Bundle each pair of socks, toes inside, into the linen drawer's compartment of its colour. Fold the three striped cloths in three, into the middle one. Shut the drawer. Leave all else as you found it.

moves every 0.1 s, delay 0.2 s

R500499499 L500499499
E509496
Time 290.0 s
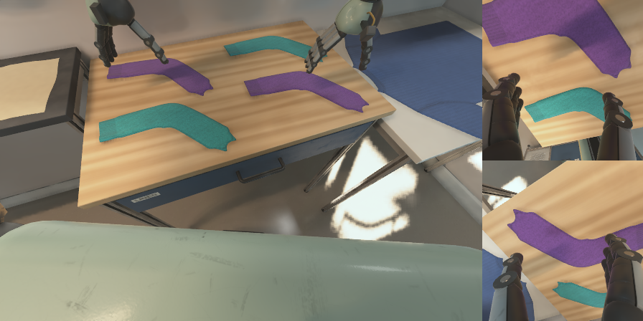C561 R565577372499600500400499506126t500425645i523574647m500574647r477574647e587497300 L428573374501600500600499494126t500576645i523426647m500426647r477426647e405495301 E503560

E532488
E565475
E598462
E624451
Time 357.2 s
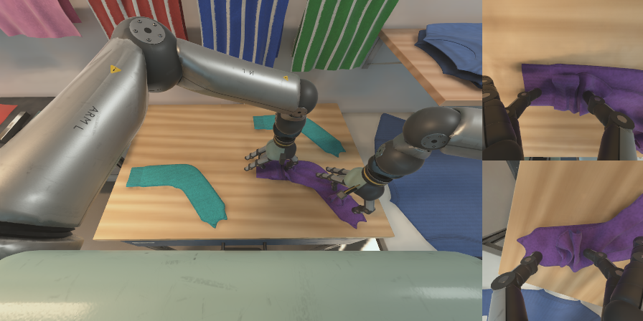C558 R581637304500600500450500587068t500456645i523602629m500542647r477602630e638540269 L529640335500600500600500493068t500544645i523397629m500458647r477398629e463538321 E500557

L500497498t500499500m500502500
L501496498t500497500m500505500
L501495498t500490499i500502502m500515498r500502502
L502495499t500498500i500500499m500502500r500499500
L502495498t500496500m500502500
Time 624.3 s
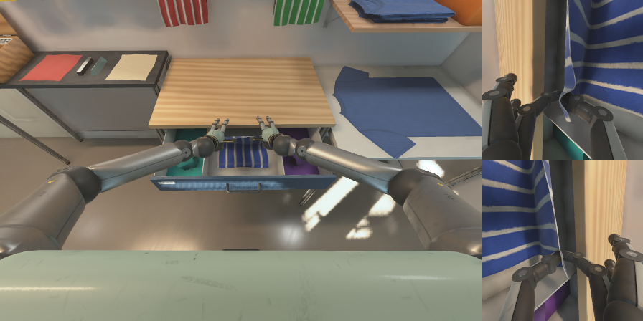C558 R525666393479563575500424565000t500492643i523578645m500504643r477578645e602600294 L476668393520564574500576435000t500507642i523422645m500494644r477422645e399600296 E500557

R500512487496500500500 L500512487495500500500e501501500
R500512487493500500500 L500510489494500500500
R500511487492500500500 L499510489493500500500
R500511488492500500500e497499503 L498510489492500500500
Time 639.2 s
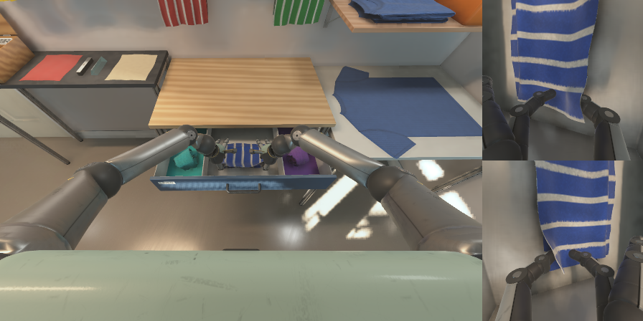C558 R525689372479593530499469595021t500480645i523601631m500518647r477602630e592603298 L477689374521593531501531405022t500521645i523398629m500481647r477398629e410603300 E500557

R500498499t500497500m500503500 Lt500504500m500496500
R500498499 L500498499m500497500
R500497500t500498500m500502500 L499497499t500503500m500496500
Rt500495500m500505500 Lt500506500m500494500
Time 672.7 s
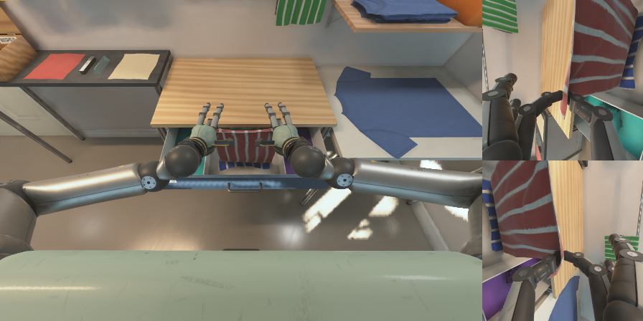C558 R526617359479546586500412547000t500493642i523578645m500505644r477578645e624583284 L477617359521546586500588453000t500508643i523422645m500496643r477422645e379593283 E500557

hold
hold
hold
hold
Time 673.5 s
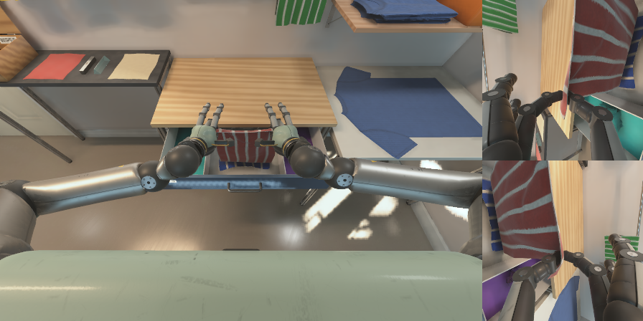C558 R526617359479546586500412547000t500493642i523578645m500505644r477578645e624583284 L477617359521546586500588453000t500508643i523422645m500496643r477422645e379593283 E500557

R500508505 L501508505499500500500
R500512509498500500500 L501511510498500500500
R500513513498500500500 L500513513498500500500
R500512515498500500500 L500513514498500499500
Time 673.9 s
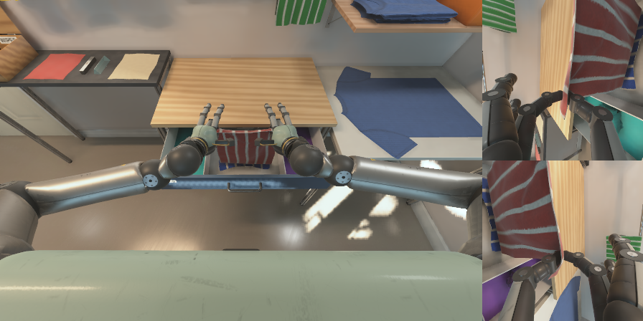C558 R526620362479548585500413549000t500493642i523578645m500505645r477578645e623585284 L477620362521547586500588452000t500508643i523422645m500496643r477422645e380595282 E500557

R500512515 L500513514498500499500
R500513515498500500500 L500513514498500500500
R500512514 L500512514
R500512515499500500500e494501507 L500512515499500500500
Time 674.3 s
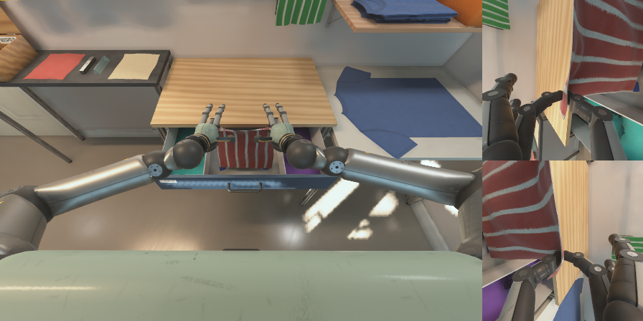C558 R526626368480550584500414551000t500493642i523578645m500505645r477578645e622587285 L477625368521549584500586449000t500508643i523422645m500496643r477422645e382598282 E500557

R500512515498500500500 L500512515498500500500
R500512515 L500512515498500500500e508503507
R502513515498500500500 L500512515498500500500e507502507
R501513515498500500500m500463472 L501512515
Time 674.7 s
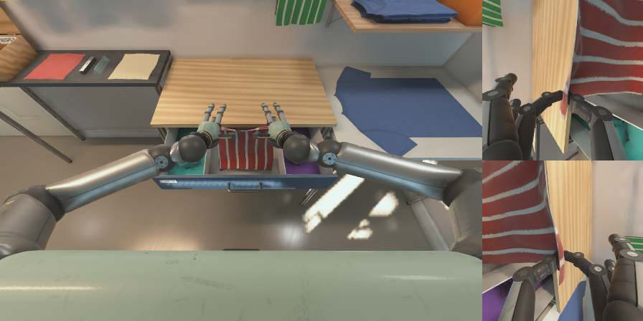C558 R526631375479552583500415553000t500493642i523578645m500506645r477578645e619588288 L477631375521552583500585447000t500508643i523422645m500496643r477422645e385600283 E500557

R500513514 L500512515498500500500
R500513515499500500500 L500513515
R499514515498500500500 L500512515498500500500
R499511516 L500512515
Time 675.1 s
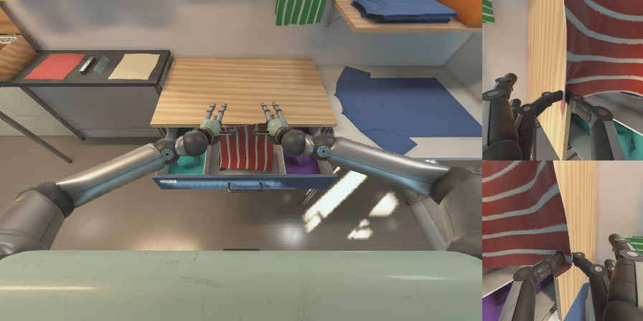C558 R526637382479554582500417555000t500494642i523578645m500506645r477578645e616590290 L477637382521554582500583445000t500508643i523422645m500496643r477422645e388601286 E500557

R500511515499500500500 L500512515499500500500
R501511514 L500512515498500500500
R500511515499500500500e490501509 L500511515
R500512515498500500500 L500512515499500500500
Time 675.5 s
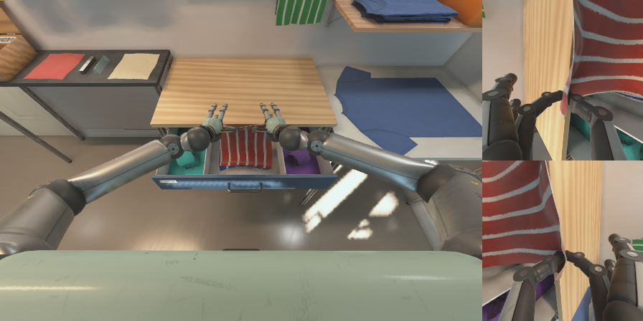C558 R526643389480556580500418557000t500494642i523578645m500506645r477578645e612592292 L477643389521556580500582443000t500508643i523422645m500496643r477422645e393603288 E500557

R500512516 L500512515498500500500e511500510
R500512515499500500500 L500511515e511499510
R500511514499500500500 L500511514499500500500
R500508511499500500500 L500509511499500500500
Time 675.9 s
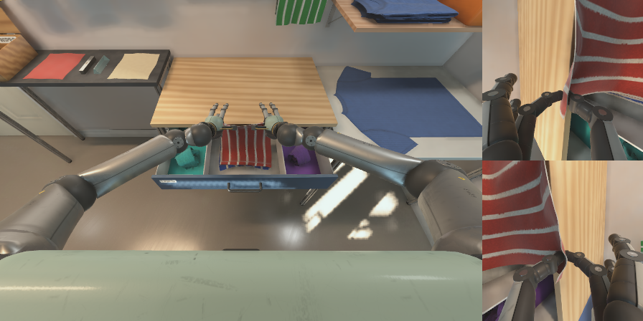C558 R526649397480558579500420559000t500494642i523578645m500506645r477578645e606593296 L477649397521558579500580441000t500508643i523422645m500496643r477422645e398603292 E500557

R500505508499500500500 L499505508498500500500
R500503506499500500500 L500503506
R500504505499500500500 L500504505
R500505503499500500500 L500506503
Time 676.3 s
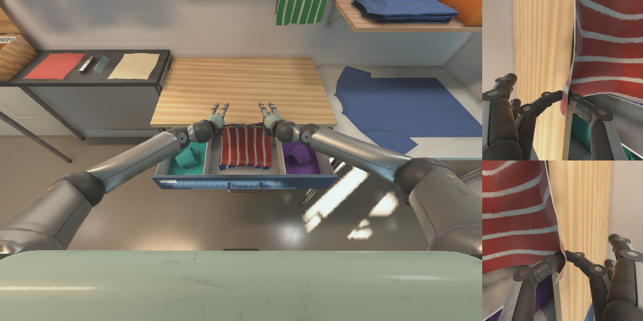C558 R526653401480560578500421561000t500494642i523578645m500506645r477578645e603594298 L477652402521560577500579439000t500508643i523422645m500496643r477422645e401603294 E500557

R500506500 L500507500
R500508496 L500508496
R500510493 L500509492
R500511490499500500500 L500511489499500500500
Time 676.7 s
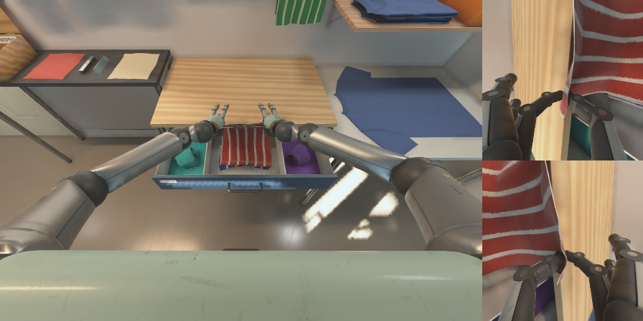C558 R526656402480560577500421562000t500494642i523578645m500506645r477578645e602595298 L477655402521560577500579439000t500508643i523422645m500496643r477422645e402604294 E500557

R500511487 L500512488498500500500
R500511486498500500500e501502498 L500511487497500500500
R500512486498500500500 L499512486
R500510487498500500500 L499511486498500500500
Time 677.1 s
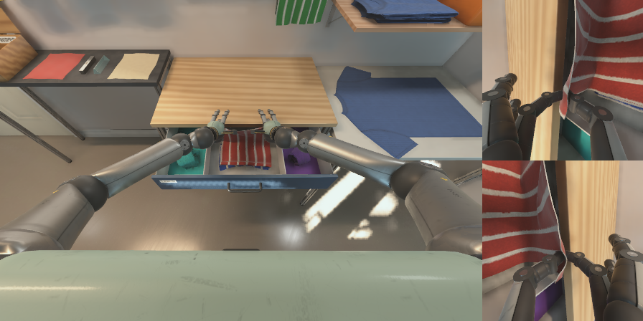C558 R526661397480562576500423563000t500494642i523578645m500506645r477578645e603596296 L477661398521562576500577437000t500508643i523422645m500496643r477422645e402606292 E500557

R500511486497500500500 L500512486497500500500e499501497
R500511486497500500500 L500512486
R500512486497500500500 L500511487498500500500
R500512487496500500500 L500512487495500500500
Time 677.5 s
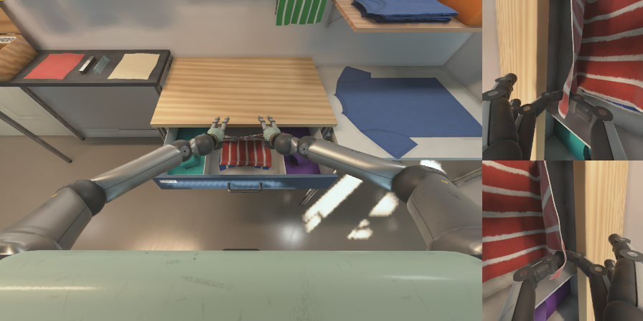C558 R526666392479565573500425566000t500494642i523578645m500506645r477578645e603598295 L477666392521564574500575434000t500508643i523422645m500496643r477422645e400607290 E500557

R500510488494500500500 L500510489493500500500
R500510488493500500500 L500510489492500500500
R500510488492500500500 L499511489492500500500
R500510488492500500500 L500511489492500500500
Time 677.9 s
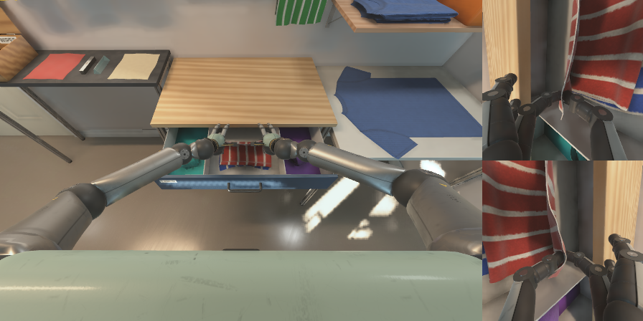C558 R526672386480571568500431572000t500494642i523578645m500506645r477578645e603599293 L477672387521571568500569428000t500508643i523422645m500496643r477422645e401609288 E500557

R500509489492500500500 L500510489492500500500
R499508489493500500500 L500508490493500500500
R500507491494500500500 L499508492493500500500
R500506492494500500500e496499505 L500507492493500500500
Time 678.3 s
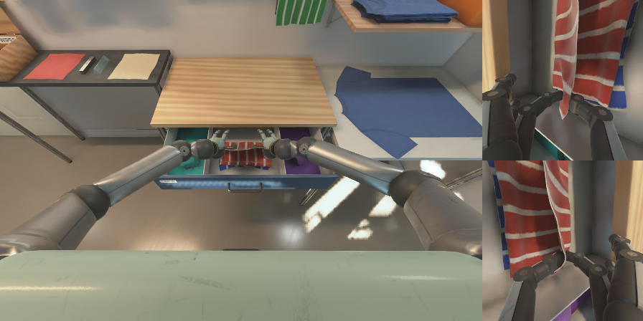C558 R526676382479578559500440580000t500494642i523578645m500506645r477578645e602600293 L477677383521578559500561421000t500508643i523422645m500495644r477422645e402610288 E500557

R500506492493500500500 L500507492494499501500
R500506492493500500500 L500507492494500501500
R500506492494500500500 L500507492494500500500m500537473e505498505
R500503495 L500504495
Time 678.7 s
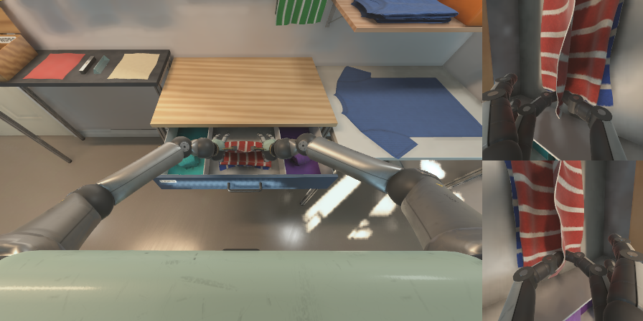C558 R526680378479583551500448585000t500494642i523578645m500506645r477578645e601600295 L477680380521583551500553415000t500506642i523422645m500494645r477422645e405611289 E500557

R500500498499500500500
hold
Lm500537472
hold
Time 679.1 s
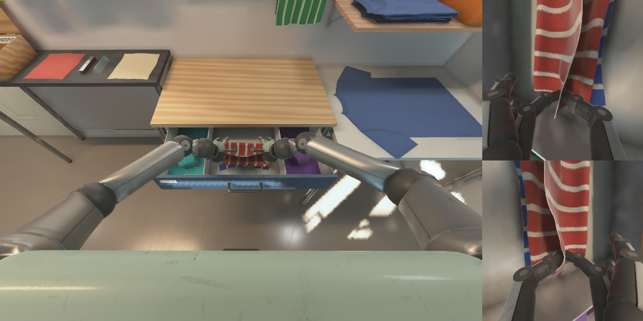C558 R526681377479585549500450587000t500495642i523578645m500506645r477578645e600600295 L477682378521585549500550413000t500506642i523422645m500494645r477422645e405611289 E500557

hold
R499499500 L499499501
hold
R500499500
hold
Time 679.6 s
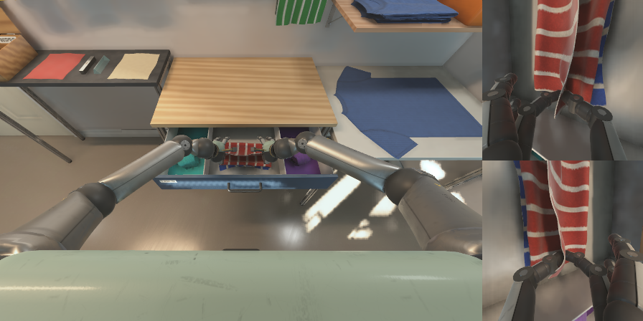C558 R526681377479585549500450587000t500495642i523578645m500506645r477578645e600600295 L477681379521585549500550413000t500506642i523422645m500494645r477422645e405610290 E500557

hold
hold
R500501497499500500500 L500501498499500500500
R500503495498500500500 L500503496498500500500
R499504494497500500500 L500503495497500500500
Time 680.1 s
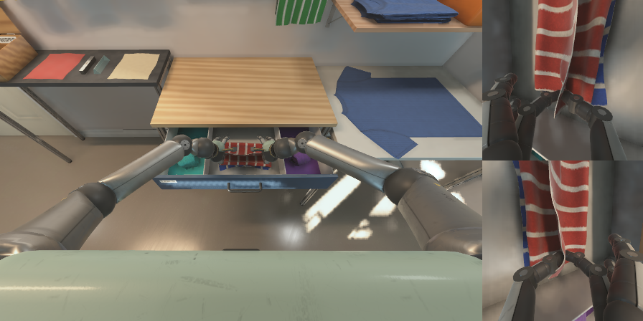C558 R526681377479585548500451587000t500495642i523578645m500506645r477578645e600600295 L477682379521585549500550413000t500506642i523422645m500494645r477422645e406611290 E500557

R499504494497500500500 L500503494497500500500
R500504495497500500500 L501504494497500500500
R500504495497500500500 L501505494497501500500
R500504495498500500500 L500504495497500500500
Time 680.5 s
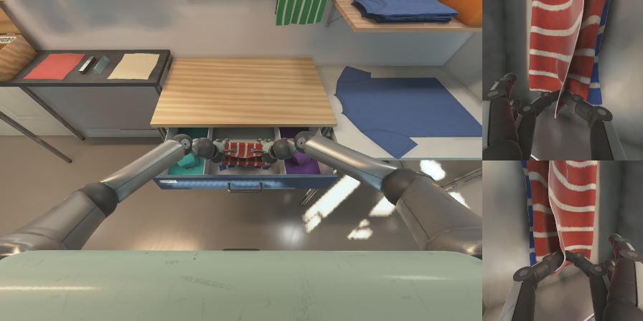C558 R526683375479587544500455589000t500495642i523578645m500506645r477578645e599601295 L477684376521587545500546411000t500506642i523422645m500494645r477422645e407611290 E500557

R500503495498500500500 L499503495497500500500
R500501496
hold
hold
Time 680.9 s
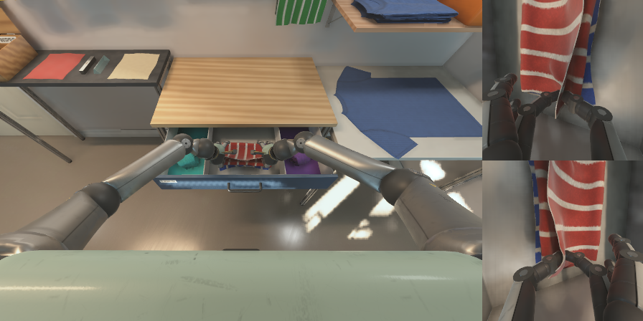C558 R526685373479588542500457590000t500495642i523578645m500506645r477578645e598602295 L477686375521589541500542409000t500506642i523422645m500494645r477422645e408611290 E500557

L500499499
hold
hold
hold
L500500498
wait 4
Rt500520488i500502499m500465475r500502499 Lt500479488i500498499m500534476r500498499
Rt500509495i500511495m500479488r500512494 L500498500t500490495i500489495m500520489r500488493
Rt500496502i500518490m500499499r500514492 Lt500503501i500481490m500501499r500484491
